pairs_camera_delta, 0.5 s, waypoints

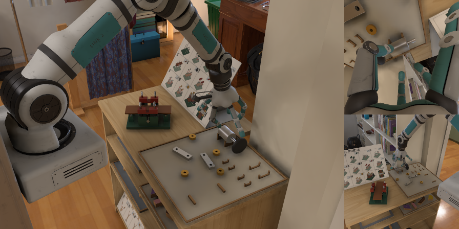R 204 15 1290, 21 75 63, 77 -52 37, 68, tips 0 -42 146, 113 -36 129, 24 34 146, -25 34 146, -111 -36 131. Base. Camera 842, -1 -83 -55

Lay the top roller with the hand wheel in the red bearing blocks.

position x=+11 y=+52 z=+30 rotation rx=+0.3 ry=+1.3 rz=+0.2 grip=+1 thumb thumb_x=+0 thumb_y=+0 thumb_z=+0 index index_x=+0 index_y=+0 index_z=+0 middle middle_x=+0 middle_y=+0 middle_z=+0 ring ring_x=+0 ring_y=+0 ring_z=+0 little little_x=-2 little_y=-1 little_z=-1 | base forward=+0 left=+0 turn_left=+0.0
